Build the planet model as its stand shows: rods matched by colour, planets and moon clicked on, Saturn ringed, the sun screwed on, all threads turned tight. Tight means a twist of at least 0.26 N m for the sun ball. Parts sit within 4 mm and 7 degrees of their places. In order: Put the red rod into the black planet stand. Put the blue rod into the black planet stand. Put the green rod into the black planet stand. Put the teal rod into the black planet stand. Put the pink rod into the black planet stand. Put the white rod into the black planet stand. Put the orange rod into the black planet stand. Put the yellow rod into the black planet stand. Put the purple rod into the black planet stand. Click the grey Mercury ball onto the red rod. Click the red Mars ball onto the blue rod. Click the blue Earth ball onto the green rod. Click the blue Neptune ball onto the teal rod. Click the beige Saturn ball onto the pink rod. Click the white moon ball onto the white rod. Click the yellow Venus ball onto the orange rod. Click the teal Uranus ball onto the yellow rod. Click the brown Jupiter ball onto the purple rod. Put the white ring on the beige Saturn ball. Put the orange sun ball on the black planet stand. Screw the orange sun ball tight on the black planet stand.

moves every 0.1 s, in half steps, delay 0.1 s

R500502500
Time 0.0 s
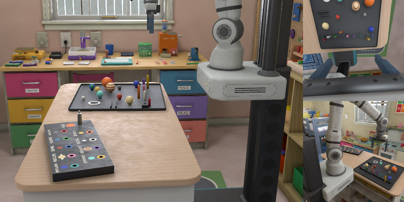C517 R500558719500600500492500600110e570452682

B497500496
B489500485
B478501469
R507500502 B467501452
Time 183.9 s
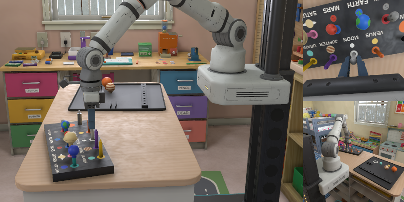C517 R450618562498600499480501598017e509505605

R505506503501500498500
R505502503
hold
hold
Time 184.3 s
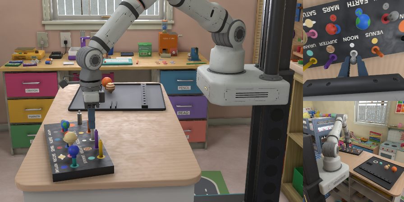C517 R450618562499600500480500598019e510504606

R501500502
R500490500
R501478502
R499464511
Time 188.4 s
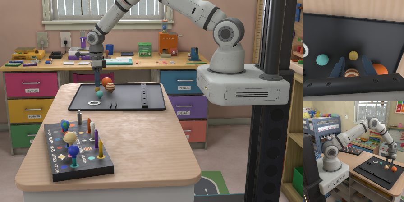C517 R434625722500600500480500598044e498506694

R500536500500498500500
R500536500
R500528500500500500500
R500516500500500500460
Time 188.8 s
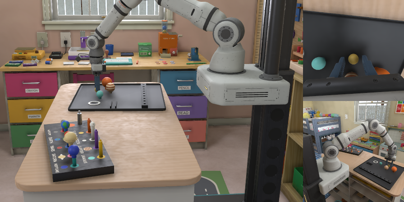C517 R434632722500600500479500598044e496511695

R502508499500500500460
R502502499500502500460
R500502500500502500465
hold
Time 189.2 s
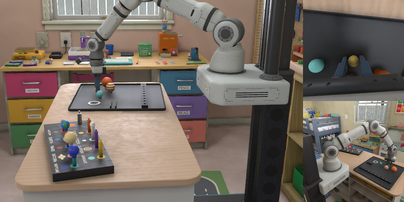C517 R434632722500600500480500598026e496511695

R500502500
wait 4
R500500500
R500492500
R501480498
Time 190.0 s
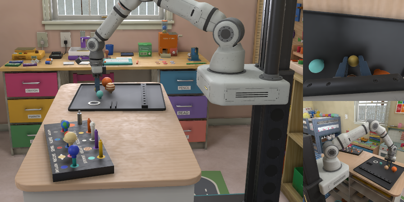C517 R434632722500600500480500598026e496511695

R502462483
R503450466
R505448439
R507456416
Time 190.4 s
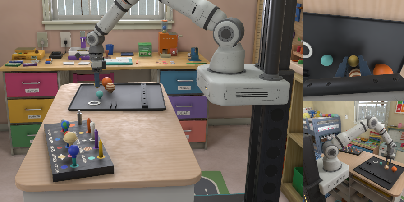C517 R435622715500600500480500598026e499502690

R507468401
R508478397
R509486394
R509490394
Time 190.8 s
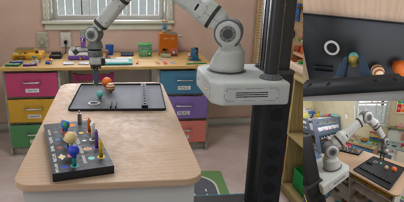C517 R436616694500600500480500598026e501494678

R509492394
R509492394
R509494394
R507494395
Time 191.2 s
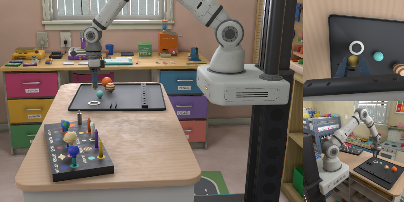C517 R438614668500600500480500598026e502489665

R509494394
R509494394
R509492394
R507492395
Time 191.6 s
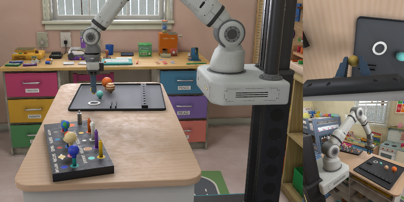C517 R440612646500600500480500598026e504488653

R507492395
R509494394
R509494394
R509494394
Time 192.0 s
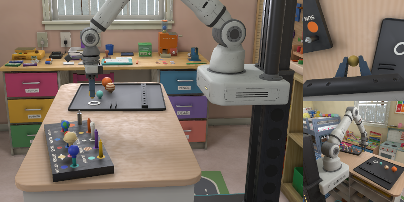C517 R442611623500600500480500598026e506488641

R507494395
R507494395
R509494394
R510496396
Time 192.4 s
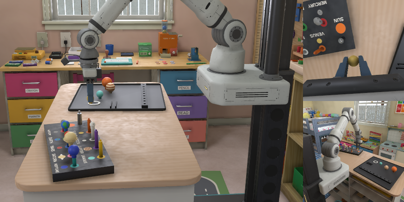C517 R443609603500600500480500598026e508490629

R509500400
R507504407
R505512424
R504516443
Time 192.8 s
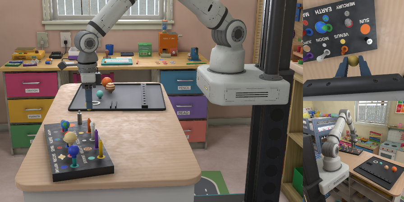C517 R444609584500600500480500598026e509495619

R503518466
R502516485
hold
R500506500
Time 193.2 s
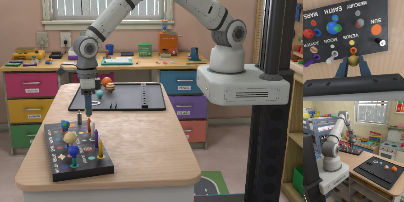C517 R445612579500600500480500598026e508497616

R500502500
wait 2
R501504502
R500506500
R500508500
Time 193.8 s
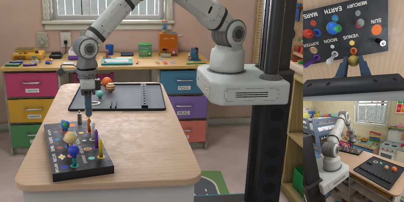C517 R445613579500600500480500598026e508498616

R500508500
R502512499
R500514500
R500520500
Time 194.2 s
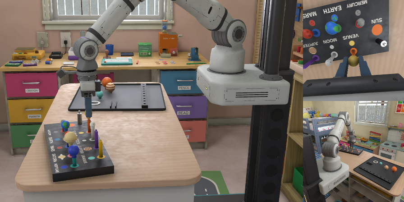C517 R445615579500600500480500598026e507499615

R501526502
R502536501
R500544500
R502546501
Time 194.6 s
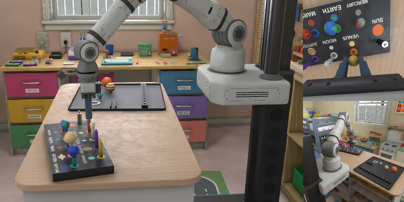C517 R445616579499600499480500598026e507500615

hold
hold
R505524503501500496514
R505506503
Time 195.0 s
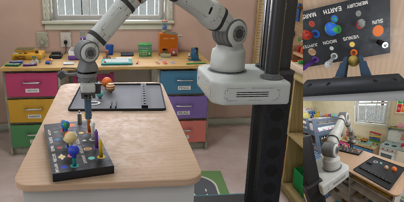C517 R444616579499600499480501598026e507500615

R500496500
hold
hold
R498502499
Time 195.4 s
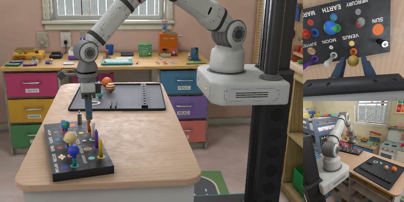C517 R445615579500600500480501598040e507499615

R500492500
R502478501
R500464508
R499456519
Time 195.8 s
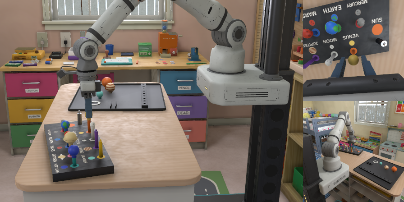C517 R445612579500600500480500598040e508496616

R498460548
R497472575500500500510
R494488597
R494500605
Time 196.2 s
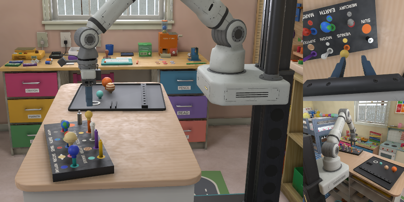C517 R444604594500600499480501598050e510489625

R495508609
R495512609
R495514609
R495516609
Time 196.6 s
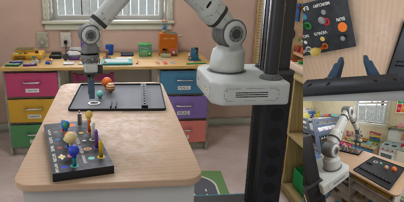C517 R443606617500600499480501598050e508485637

R495518609
R495518609
R495518609
R495516607
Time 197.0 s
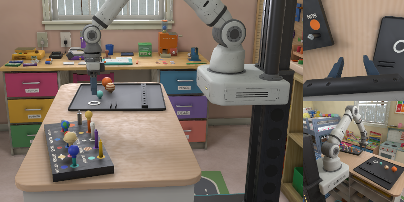C517 R442610640500600499480501598050e506485649

R495516607
R495518609
R495518609
R494518609
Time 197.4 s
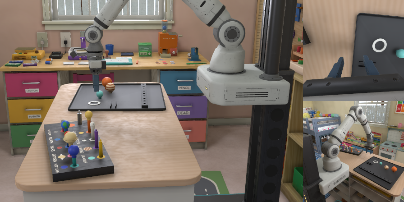C517 R441613663500600499480501598050e504487661

R495518609
R495520607
R496522602
R496524594
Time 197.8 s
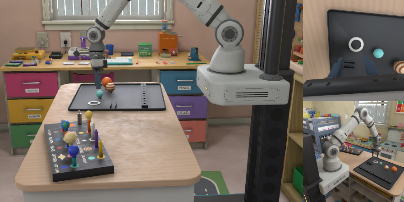C517 R441616683500600499480501598050e502491674

R496526578
R497526559
R499524535
R500518516
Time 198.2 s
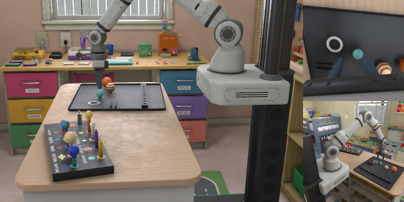C517 R440621699500600499480501598050e500496682

R499510504
hold
R500504500
hold
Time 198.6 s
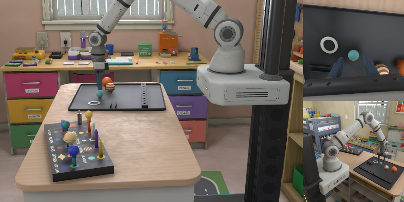C517 R440623700500600500480500598050e500497682

hold
hold
R502514499
R502528499500498500500
R500538500
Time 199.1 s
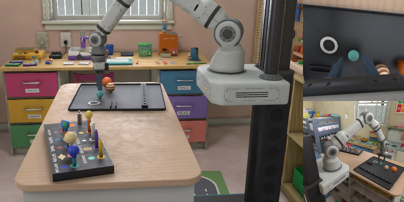C517 R440625700500600500480500598050e499498682

R498540501
R500530500
R500518500501500502460
R500508500501502502460
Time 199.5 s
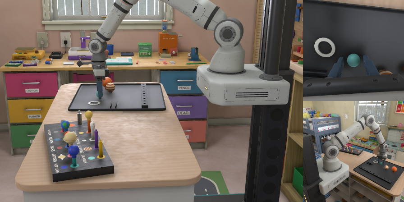C517 R440631700500600500479500598050e497502683

R502504499500502500460
R500502500500500500461
hold
hold
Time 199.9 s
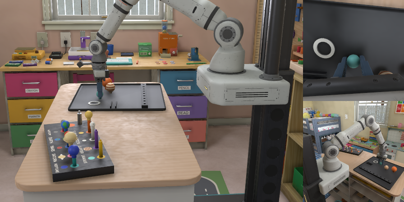C517 R440632700500600500479500598031e496502683

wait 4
R500500500
R500490500
R501478498
R504460482
R506446461
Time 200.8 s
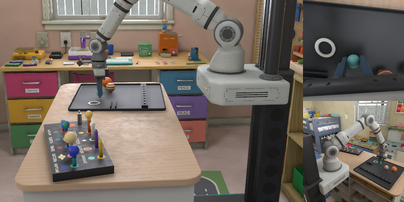C517 R440628699500600500479500598031e498499682

R509446431
R512456410
R512470397
R513478393
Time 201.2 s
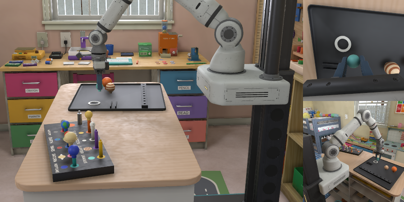C517 R442618684499600500479500598031e503489671

R515486391
R515490391
R515492391
R515492391
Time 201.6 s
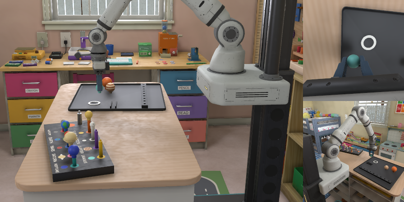C517 R445614658500600500479500598031e505485658

R515492391
R515492391
R515492391
R515492391
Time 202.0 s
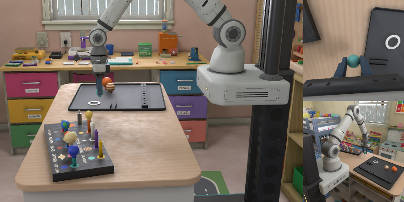C517 R448612637500600500479500598031e508484645

R515492391
R515492391
R515492391
R515492391
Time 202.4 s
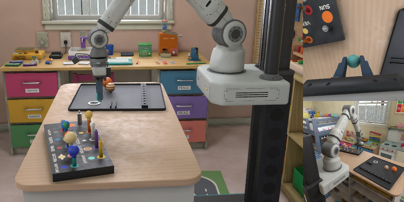C517 R451610614500600500480500598031e511484633

R513492391
R515492391
R515492391
R515492391
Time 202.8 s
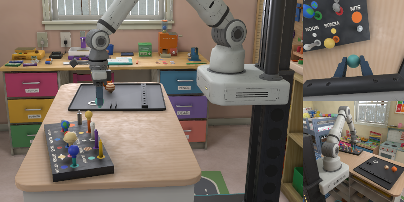C517 R453608590500600500480500598031e514487621

R515492391
R515492391
R515494391
R513494391
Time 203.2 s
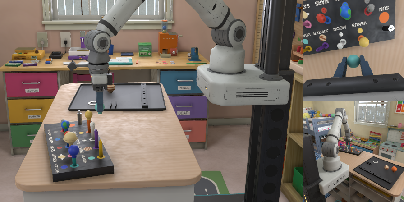C517 R456606567500600500479500598031e516493609

R513494391
R515496391
R514502395
R514510403
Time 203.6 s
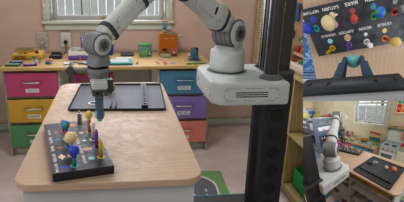C517 R459605541500600500479500598031e518503598

R510520421
R508526442
R504526468
R501522487
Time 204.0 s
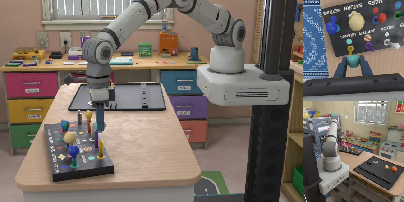C517 R461608529500600500479500598031e519513590

R501512498
hold
hold
hold
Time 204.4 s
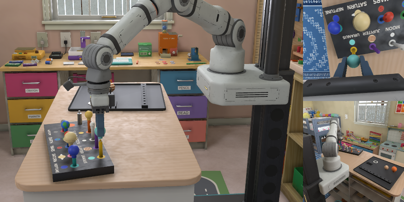C517 R461610528500600500479500598031e518514590

R498506501
R498508501
R500508500
R500508500
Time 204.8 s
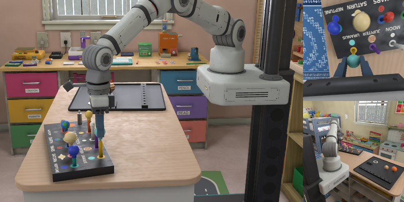C517 R461611528500600500479500598031e518515590

R501510502
R500514500
R500520500
R500526500
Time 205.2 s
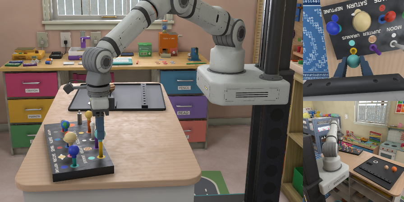C517 R461613528500600500479500598031e518516589

R502536501
R500544500
R500546500
hold
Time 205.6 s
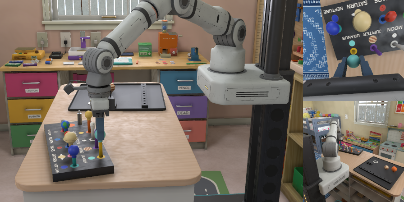C517 R461613528499600499479501598031e518517589

hold
R502524501501500498514
R502506501
R502502501
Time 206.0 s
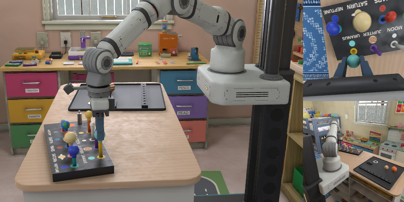C517 R461615528500600500479500598039e518516589

hold
hold
R500500500
R500490500
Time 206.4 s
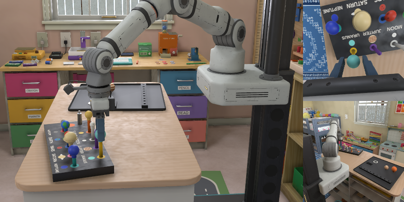C517 R461613528500600500479500598045e518516589

R501476502
R500462506
R498454517
R498456546
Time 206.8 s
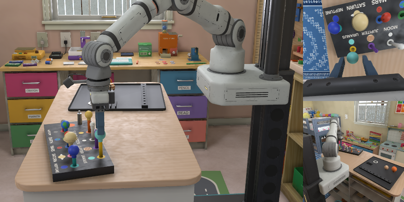C517 R461605530500600500479500598045e519510592

R495466576500500500517
R493480599
R493492607
R494502611
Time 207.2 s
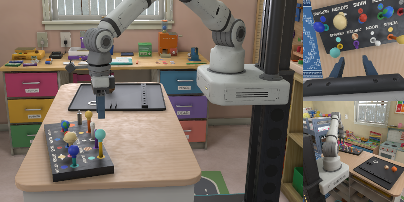C517 R460601548500600499479501598055e519496602

R495506613
R495510613
R492510612
R492512610
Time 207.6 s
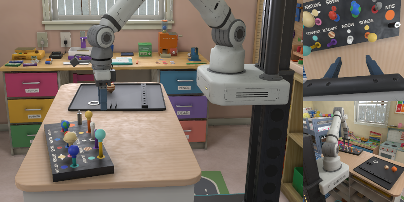C517 R458602575500600499479501598062e518487614

R494512611
R494512611
R494510611
R494510611
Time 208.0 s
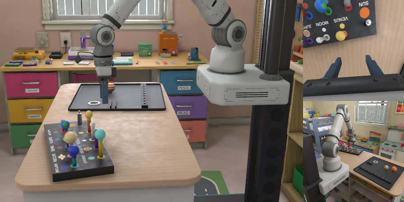C517 R457604599500600499479501598062e517481626

R494512611
R492510612
R492510612
R494512611
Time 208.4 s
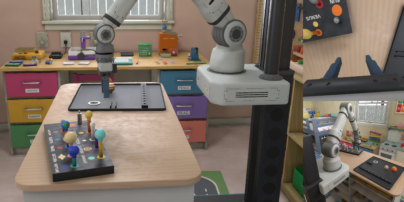C517 R456606623500600499479501598062e515479638

R494512611
R494510611
R494510611
R494512611
